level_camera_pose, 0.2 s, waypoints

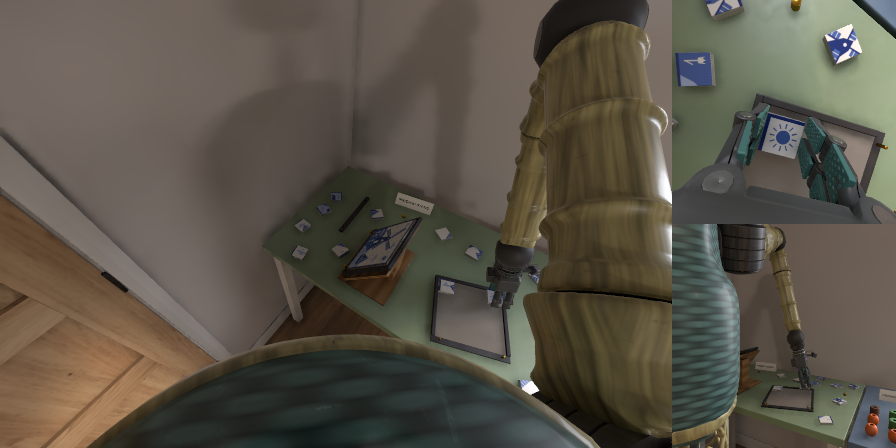R 515 817 383, 26 96 -7, -27 0 -96, 49. Camera 883, 0 77 64, 100 0 0
R629704346526596493473500404049

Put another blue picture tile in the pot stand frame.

R629706346525596493471500404044
